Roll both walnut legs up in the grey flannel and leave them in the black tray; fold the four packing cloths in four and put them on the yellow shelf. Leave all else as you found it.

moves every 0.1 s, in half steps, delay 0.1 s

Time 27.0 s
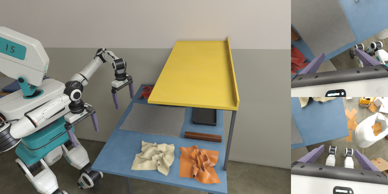C531 R410677451500600500439500421128e360621397 L453679530500600500439500421128e417619596

hold
R500496500 L500496500
R500484500e500484500 L500484500e500484500
R500468500e500466500 L500468500e500466500
R500454500e500456500 L500454500e500456500
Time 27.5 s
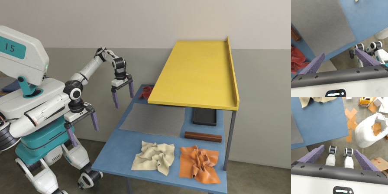C531 R410675451500600500439500421128e360620397 L453676530500600500439500421128e416618596

R500446500e499452503 L500446500e499452498
R500452500e501456502 L500452500e499456498
R500460500e500460500 L500460500e500460500
R500462500e500462500 L500462500e500462500
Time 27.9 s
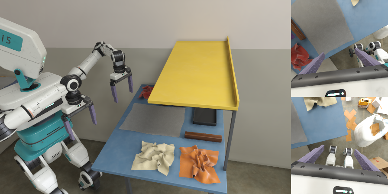C531 R410664451500600500439500421128e360610397 L453665530500600500439500421128e416608596

R500462500e500462500 L500464500e500462500
R500462500e500462500 L500462500e500462500
R500464500e500462500 L500462500e500462500
R500470500e501464497 L500468500e501464502
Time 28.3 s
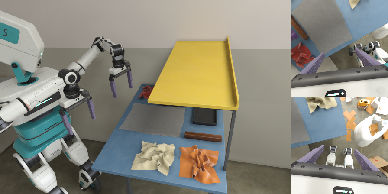C531 R410656451500600500439500421128e360601397 L453657530500600500439500421128e416599596

R500482500e501474497 L500482500e503474501
hold
R500500500
hold
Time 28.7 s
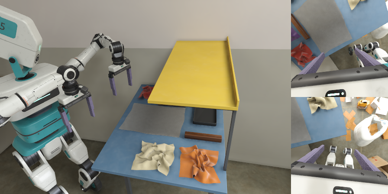C531 R410653451500600500439500421128e360596397 L453654530500600500439500421128e417594596

hold
R499500498500500500460 L499500498500500500460
R499502490497500497460 L502502487499500496460
R498506477493500492460 L503506471496500495460
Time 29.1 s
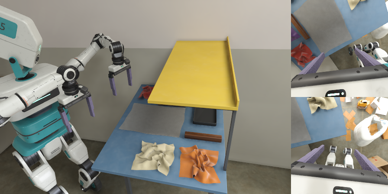C531 R410653451500600500439500421128e360596396 L453654530500600500439500421124e417594596

R496510465491500486500 L506508456493500492466
R495512455488500485471 L508510444492500490500
R493514450487500481500 L507512436490500489500
R494516445485500480500 L508514432489500487500
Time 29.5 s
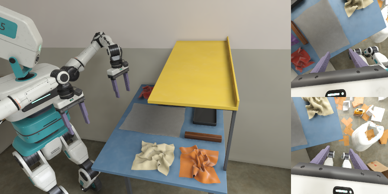C531 R409655443511599492439500421080e355596392 L454656520507600495439500421079e419591592

R493516443485500480500 L509514429488500485500
R493516443485500482500 L510514426488500485500
R493516443485500482500 L510514426487500486500
R493514443485500480500 L509512429487500488500
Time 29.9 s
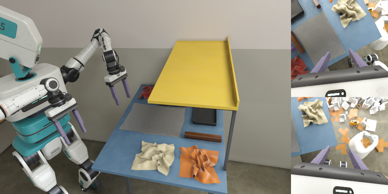C531 R408659431525595481439500421080e347596384 L456659504517598488439501420079e422584585

R493512450485500482500 L509510435489500487500
R495510455487500486500 L509510442490500489500
R496508465490500489500 L506508456491502493500
R497506478493500492500 L505504471494502494500
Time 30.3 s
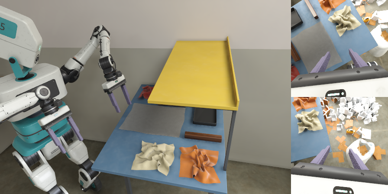C531 R406661421536589472439500421080e339597378 L458662492525595482440501420079e426577575

R497502491 L501502485
L501500496
R500500500
hold
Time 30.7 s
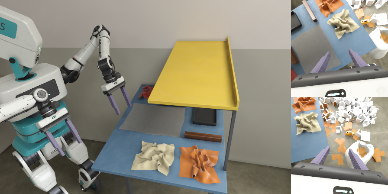C531 R406662418540587470439500421080e337597376 L458662488527594479439500421079e426576572

hold
R501502502502500499500
R501506508506500500500e498498501
R500512517511502500500e497500499
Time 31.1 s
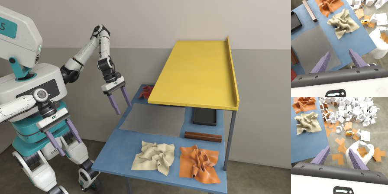C531 R406662418540587470439500421080e337598376 L458662488527594479439500421079e426576572

R500518523515502501500e499504498
R499524534522502501500e499510496
R500526542528504501500e495512493
R500528553533504503500e497518492
